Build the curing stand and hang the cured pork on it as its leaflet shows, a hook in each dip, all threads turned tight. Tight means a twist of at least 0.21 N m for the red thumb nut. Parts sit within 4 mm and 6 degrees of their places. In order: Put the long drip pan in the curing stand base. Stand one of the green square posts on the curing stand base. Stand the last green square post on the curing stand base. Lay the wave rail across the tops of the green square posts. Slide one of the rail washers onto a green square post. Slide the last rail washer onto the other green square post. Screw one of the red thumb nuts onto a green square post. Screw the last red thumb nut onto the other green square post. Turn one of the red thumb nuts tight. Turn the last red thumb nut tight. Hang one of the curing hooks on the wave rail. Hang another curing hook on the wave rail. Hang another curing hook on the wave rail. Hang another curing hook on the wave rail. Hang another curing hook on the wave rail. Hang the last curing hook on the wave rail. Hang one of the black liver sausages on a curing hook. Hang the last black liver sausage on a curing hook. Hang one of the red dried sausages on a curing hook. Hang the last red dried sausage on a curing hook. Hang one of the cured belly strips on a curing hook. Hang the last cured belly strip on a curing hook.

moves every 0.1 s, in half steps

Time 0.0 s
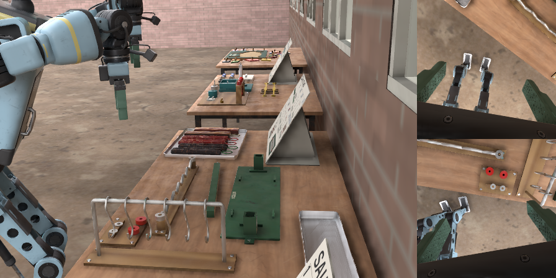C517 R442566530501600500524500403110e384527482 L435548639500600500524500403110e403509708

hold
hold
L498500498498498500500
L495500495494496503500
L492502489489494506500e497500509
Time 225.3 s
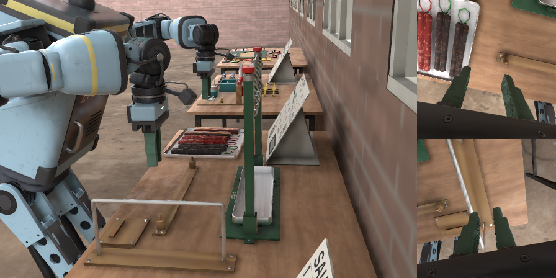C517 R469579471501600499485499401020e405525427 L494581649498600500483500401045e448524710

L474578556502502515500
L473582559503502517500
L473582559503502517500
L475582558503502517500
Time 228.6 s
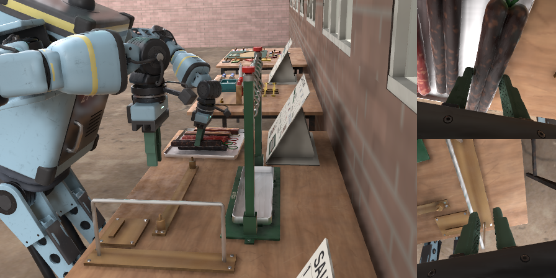C517 R469579471501600499485499401020e405525427 L485629670478598504480500402038e447535710

L511468465499500491500
L507484477500500496500
L502494492499500498500
hold
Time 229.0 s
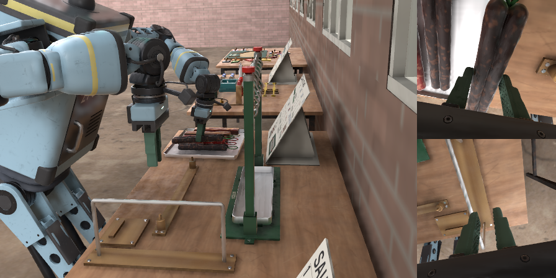C517 R469579471501600499485499401020e405525427 L486625665483598504480500402038e447534711

hold
hold
L507486477499500494500
L514472454499500487500
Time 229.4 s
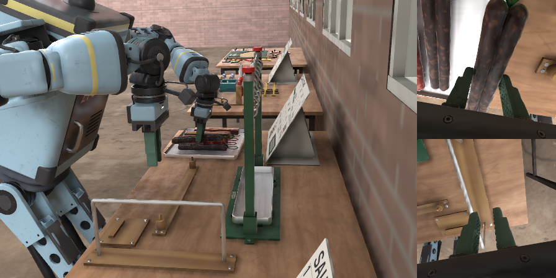C517 R469579471501600499485499401020e405525427 L487624664484599503480500402038e447534711

L519458432499498479500
L522450418496498474500
L525450409495500473500
L528458405494500471500e546494476
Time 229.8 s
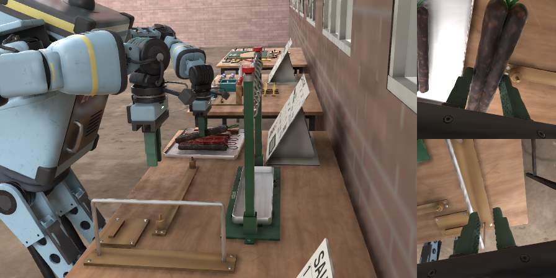C517 R469579471501600499485499401020e405525427 L490615650500600501481501402038e452533708

L528466402494500468500e559494466
L529472399495500465500e566498459
L529482399494500464500e571508448
L527490400492500465500e572518441
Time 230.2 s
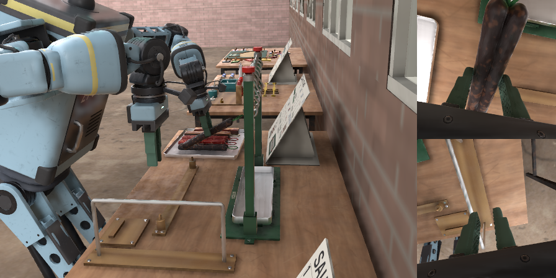C517 R469579471501600499485499401020e405525427 L497608626527596497481502402038e466533699

L525496404492500465500e569526433
L524498407494498464500e568532424
L524498410494498464500e562536419
L523496412494500464500e556538416
